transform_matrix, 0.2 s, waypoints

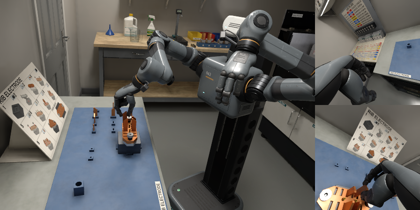R 634 5 172, -5 2 -100, 74 -67 -5, 5, tips 17 32 123, 25 60 125, 6 45 63, -14 43 57. L 473 355 375, -1 0 -100, -88 -47 1, 35, tips 17 -21 124, 26 -72 125, 6 -72 124, -13 -40 67. Base. Camera 991 779 650, -49 -74 -45, -85 51 9
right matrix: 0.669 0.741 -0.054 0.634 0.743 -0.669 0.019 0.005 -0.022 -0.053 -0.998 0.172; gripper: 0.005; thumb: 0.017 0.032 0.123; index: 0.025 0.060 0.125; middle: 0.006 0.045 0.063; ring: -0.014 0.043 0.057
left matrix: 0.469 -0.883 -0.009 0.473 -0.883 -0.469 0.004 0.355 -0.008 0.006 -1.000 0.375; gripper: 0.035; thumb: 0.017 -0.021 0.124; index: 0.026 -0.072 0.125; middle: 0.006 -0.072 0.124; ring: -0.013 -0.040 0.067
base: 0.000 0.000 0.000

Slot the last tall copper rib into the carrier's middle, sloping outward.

right matrix: 0.669 0.741 -0.054 0.635 0.743 -0.669 0.020 0.005 -0.022 -0.054 -0.998 0.170; gripper: 0.000; thumb: 0.018 0.040 0.121; index: 0.024 0.052 0.122
left matrix: 0.469 -0.883 -0.009 0.474 -0.883 -0.469 0.005 0.355 -0.009 0.006 -1.000 0.375; thumb: 0.017 -0.021 0.123
